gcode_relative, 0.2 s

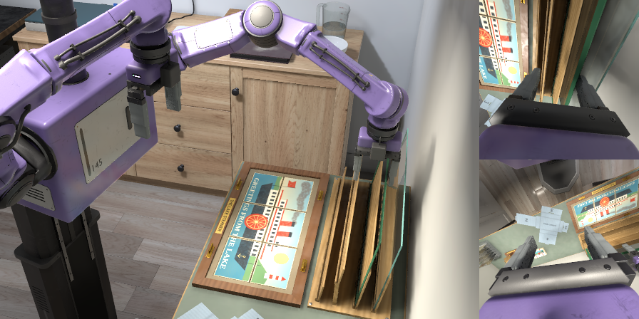R 290 -44 504, 0 0 -100, 0 100 0, 94. L 626 335 215, 0 0 -100, 98 21 0, 72. Base. Camera 837 -778 1068, -37 72 -59, 89 45 -1

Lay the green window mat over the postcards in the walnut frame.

G4 P0
